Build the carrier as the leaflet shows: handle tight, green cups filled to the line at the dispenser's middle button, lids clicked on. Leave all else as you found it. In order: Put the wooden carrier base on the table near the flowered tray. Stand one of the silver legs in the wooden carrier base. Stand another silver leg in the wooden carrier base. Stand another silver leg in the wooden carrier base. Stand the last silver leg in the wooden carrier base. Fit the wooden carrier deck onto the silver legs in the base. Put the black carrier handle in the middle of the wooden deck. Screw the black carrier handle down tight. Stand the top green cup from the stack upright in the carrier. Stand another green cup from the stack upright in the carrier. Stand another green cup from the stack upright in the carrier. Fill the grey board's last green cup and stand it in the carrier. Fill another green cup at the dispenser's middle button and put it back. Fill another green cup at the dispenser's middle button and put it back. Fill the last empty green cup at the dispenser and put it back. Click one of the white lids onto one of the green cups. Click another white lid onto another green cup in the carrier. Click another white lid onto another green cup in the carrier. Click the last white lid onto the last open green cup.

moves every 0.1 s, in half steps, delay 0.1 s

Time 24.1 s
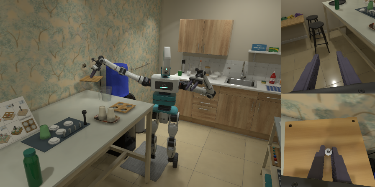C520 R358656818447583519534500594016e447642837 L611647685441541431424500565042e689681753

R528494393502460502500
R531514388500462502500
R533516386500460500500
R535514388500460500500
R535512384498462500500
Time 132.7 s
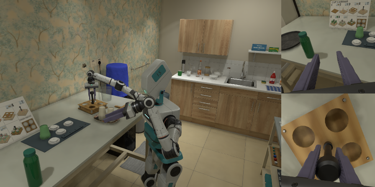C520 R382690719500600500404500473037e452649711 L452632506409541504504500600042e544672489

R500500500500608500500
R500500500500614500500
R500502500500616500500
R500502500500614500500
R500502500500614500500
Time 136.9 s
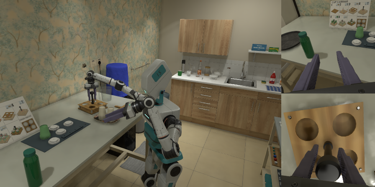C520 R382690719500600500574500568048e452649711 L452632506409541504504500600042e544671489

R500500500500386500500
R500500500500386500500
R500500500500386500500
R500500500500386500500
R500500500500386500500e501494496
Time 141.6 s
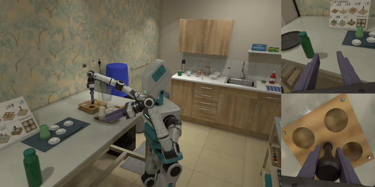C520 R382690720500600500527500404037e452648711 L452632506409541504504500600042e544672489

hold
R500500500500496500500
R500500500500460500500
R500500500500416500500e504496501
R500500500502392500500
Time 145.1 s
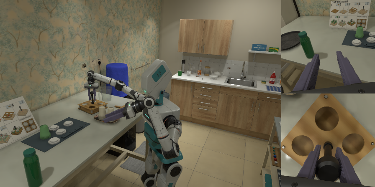C520 R382690719500600500401500516037e452649711 L452632506409541504504500600042e544672489

R500510500500606500500
R500510500500608500500
R500510500500608500500
R500510500500606500500
R500510500500606500500
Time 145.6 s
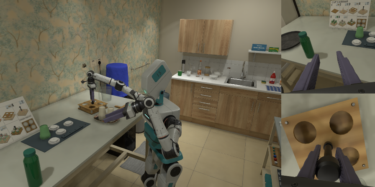C520 R382690719500600500460500592037e452649710 L452632506409541504504500600042e544672489

R500510500500606500500
R500510500500608500500
R500510500500608500500e508500514
R500510500500606500500e510498514
R500510500500606500500
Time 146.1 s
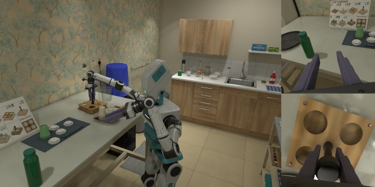C520 R382690720500600500556500583037e452649710 L452632506409541504504500600042e544672489

R500510498500608500500
R500510498502608500500
R500510500502608500500
R500510500502608500500
R500510500502606500500
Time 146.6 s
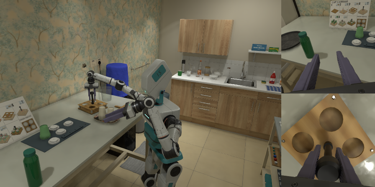C520 R382690720500600500600500499037e452648711 L452632506409541504504500600042e544672489

R500510500502604500500
R500510502500606500500
R500510502500606500500
R500510502500604500500
R500508502500574500500
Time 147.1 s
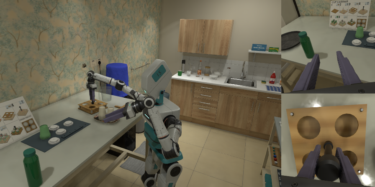C520 R382691719500600500557500418038e453648712 L452632506409541504504500600042e544672489

R498508502500534500500
hold
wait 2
R498502500500500500500
hold
hold
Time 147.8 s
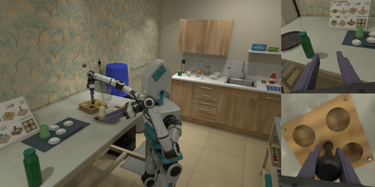C520 R382691719500600500529500404037e453648712 L452632506409541504504500600042e544672489

hold
R498502500500500500533
hold
hold
R500500500
hold
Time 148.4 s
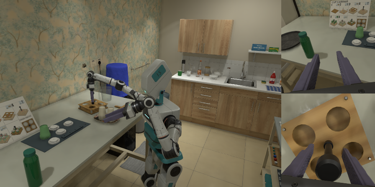C520 R382691719500600500529500404070e453648712 L452632506409541504504500600042e544671489

hold
R506500503
R527494507
R549486511
R560478505500492502500
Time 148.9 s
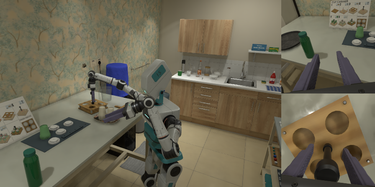C520 R386690720500600501529501404070e455649716 L452632505409541504504500600042e544672489

R559474486501478506503
R548468448502454513500
R538464415503434517500
R532460402507424518500
R532460400511422518500
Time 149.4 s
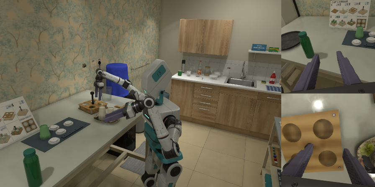C520 R399682708488599501562509422073e467652731 L452632506409541504504500600042e544672489

R532462400513424519500
R530462400515424519503e503476492
R530460400517424517500
R532460400521426518500
R530460400523428518500
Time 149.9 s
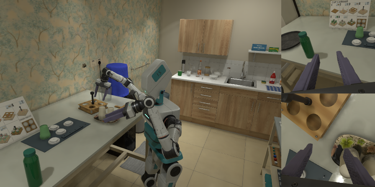C520 R408671681469595501594531484076e469648731 L452632506409541504504500600042e544671489

R530460402527430519500
R532460402529430520500
R532462402531430520500e496452457
R527464409535430521500
R521466416537430521500
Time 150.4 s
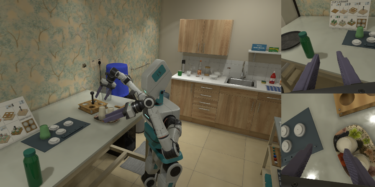C520 R416660654451587500573541554076e466636721 L452632506409541503504500600042e544671489

R514470425537430521500
R508474434537430521500
R505476440539432521500
R504478444541434522500e500482476
R507482450541442522500e504480476
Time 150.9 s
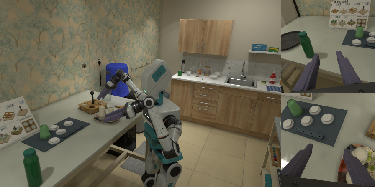C520 R419652635436577493515521597076e464629710 L452632506409541503504500600042e544671489

R511486459535456519500
R508490477520476512500
hold
hold
hold
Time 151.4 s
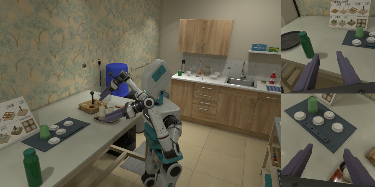C520 R421650628430571491487499599076e465625706 L452632506409541504504500600042e544671489

hold
hold
R500502500
hold
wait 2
B500500503
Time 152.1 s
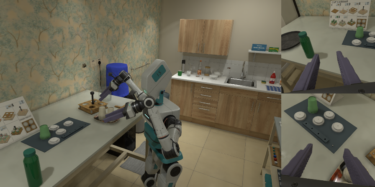C520 R421650628430571491487500599076e465626706 L452632506409541504504500600042e544672489

B500500512
R500500500 B500500525
R500500498 L503500496 B500500538
B500500548
L502500498 B500500557
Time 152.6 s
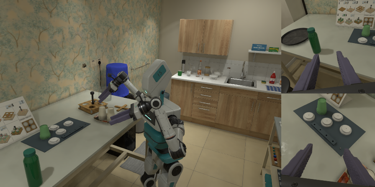C520 R421650617431571485478500598076e460626700 L463632497409541495495500600042e554672489

R500500498 L502500500 B500500565
B500500571
L502500498 B500500574
B500500576
B500500576
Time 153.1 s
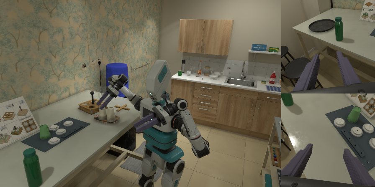C520 R427650583437571468454500589076e444626675 L500632479413541472469500595042e588672494

R500500500500498500500 B500500573
B500500568
B500500562
B500500554
L498500502 B500500543
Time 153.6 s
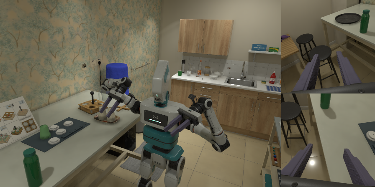C520 R442650553448571452432500573076e434626644 L539632471423541451446500584042e622672509

R500500502 B500500532
L496500499 B500500520
R498500502 L496500499 B501500509
R498500502500502500500 B506500502
B516500501
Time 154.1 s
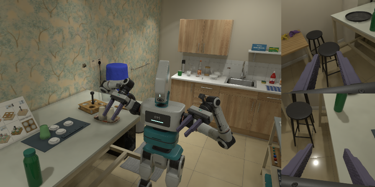C520 R449650544452571448426500567076e433626632 L552632470428541444439500579042e633672517

R498502498500500500500 B528500503
L497504493 B539500505
B548500506
B556501506
B561501507
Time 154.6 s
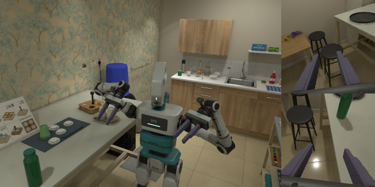C520 R441650525453571447425500566076e425626616 L545632453429541443438500578042e627672503

B564500508
B565500508
B564500507
B560501507
B555501507
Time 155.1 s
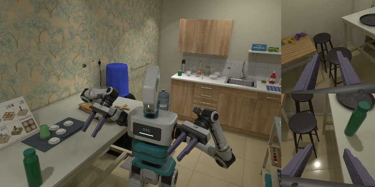C520 R428650490454571446423500564076e410626581 L534632421430541441435500576042e615671474

B548500506
B539500504
B528500503
B517500502
hold
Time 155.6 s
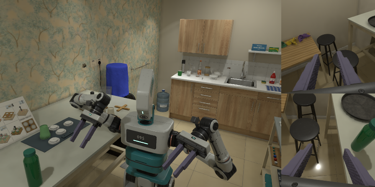C520 R420650468455571445422500563076e400626556 L528632401431541440434500575042e607671454

B501500495
B501500486
B502500476
R496502497 L494502497 B503500468
B504500460
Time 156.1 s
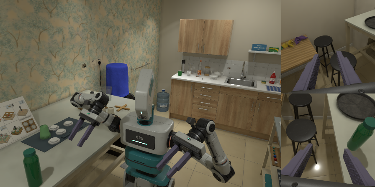C520 R416650473453571448426500567076e399626559 L520632400428541443438500578042e602671449

B505500452
R498500502 B505500444
B505500438
L498500502 B505499432
B506499428
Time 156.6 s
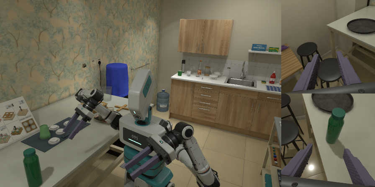C520 R400650493443571458441500581076e401626580 L487632400418541459455500590042e579671432

B506500424
L498500500 B507500421
B507500420
R500500502 B507499420
B506499420
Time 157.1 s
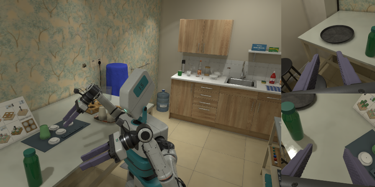C520 R385650527433571477467500594076e411626609 L440632413410541485484500599042e539671417

B506499421
B506500424
B506500429
B505500433
B505500439
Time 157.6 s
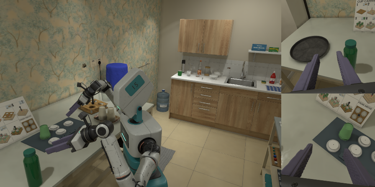C520 R381650564429571497495500600076e430626635 L401632438410541511512500599042e496671414

L502500500 B505500445
R500500498 B504499453
L501500496 B503499460
B502500469
R500498498 B502500478
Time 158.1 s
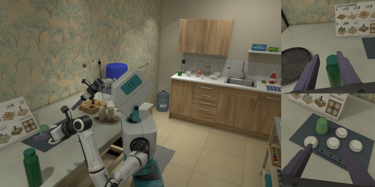C520 R384650587430571510514500599076e446626649 L381632460413541528531500595042e467671419

L503500496 B501500487
hold
hold
R500500498
hold
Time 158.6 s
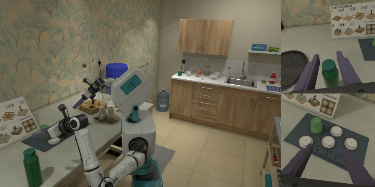C520 R385650590430571512517500599076e450626651 L378632464414541531534500594042e461671420

hold
L500500500
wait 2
R474520497500496502500
R447542492499494504500
R426560491499490504500
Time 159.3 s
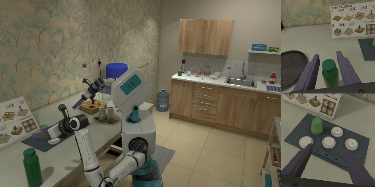C520 R383651590430570511516500599076e449627651 L378632463414541531534500594042e461671420

R419564489501488506500
R417568489501488506500
R415568487499488506500e470534499
R413568486499488506500e470534497
R415568487501488508500e469536494
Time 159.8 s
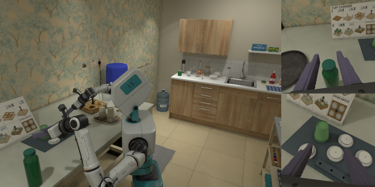C520 R361669587426567505507500600076e440636652 L378632464414541531534500594042e461671420

R415568489501488508500e469538492
R417566489499488508500e469538490
R427556489499490508500
R443544492499492506500
R469524494
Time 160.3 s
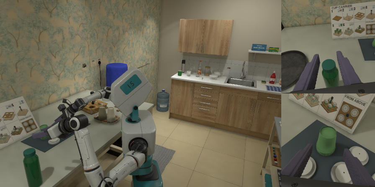C520 R338687584422563497496500600076e432646649 L378632464414541531534500594042e461671420

hold
R500498500
hold
hold
hold
R480506498502500502497
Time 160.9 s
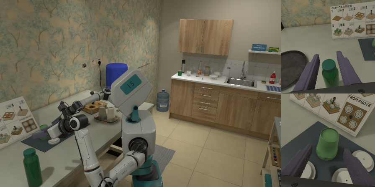C520 R334690584422562496495500600076e430648648 L378632464414541531534500594042e461671420

R462514497502500502496
R454520498
R454518498500500500497
R456514496
R460514497500500502497
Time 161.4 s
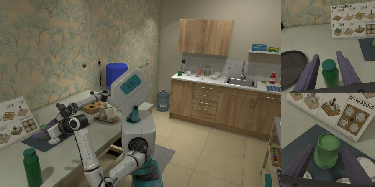C520 R325694583421562496495499600069e426651644 L378632464414541530534500594042e461671420

R476510498
R492502501
hold
R502498500500500500497
hold
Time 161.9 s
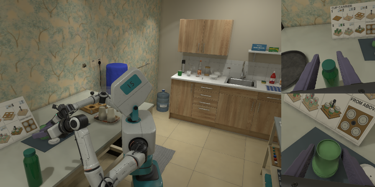C520 R320695583421561496495499600066e424652641 L378632464414541531534500594042e461671420

R500500500500500500497
hold
R500500500500500500497
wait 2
R500494500
R500486500
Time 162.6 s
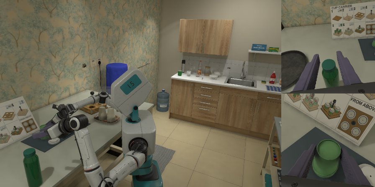C520 R320695583421561496495499600059e424652641 L378632464414541531534500594042e461671420

R500474498e505484497
R500462498e507478495
R500450500
R500442500500500500497
R500440500500500500496
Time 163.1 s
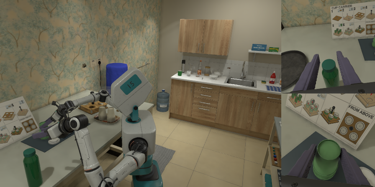C520 R320687583421561496495499600058e425648640 L378632464414541531534500594042e461672420

R500446500500500500508
R500460500
R500472500500500500508
R500486500
R500496500500500500508
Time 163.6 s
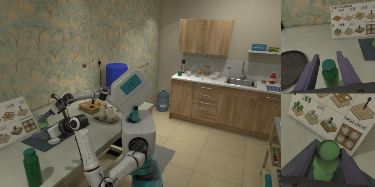C520 R320675583421561496494499600056e426644638 L378632464414541531534500594042e461671420

hold
hold
R500500500500500500508
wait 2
R522488480480504500500 L504510525526488492496
R547476456458508498500 L505520550554476483492
R564464438444512494508 L507524562567472480500
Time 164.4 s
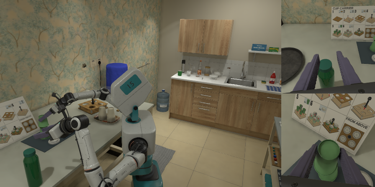C520 R323672579421560491497510599054e426644639 L378634467414541531527486595042e461672420

R572462430437514491500e518492524 L509526565571470478495
R577460425435514488500 L506530566575470479500
R579458425435512486500 L506530566575472477496
R578458427434510482500 L508528567575472477500
R579460425435510478500 L508528567573472477500
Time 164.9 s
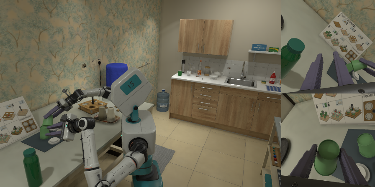C520 R343661560423555466512564576053e431643645 L380641485413536533494426567026e457678423

R578460427436510474500 L508528567574472475500
R578458427436508472508e505498505 L506528566576474475500
R578458427438506470500e504496503 L506528566576474475500
R578458429441504469500e498498498 L506528566574476475500
R568464437449502468500e497500495 L507526562569478476500
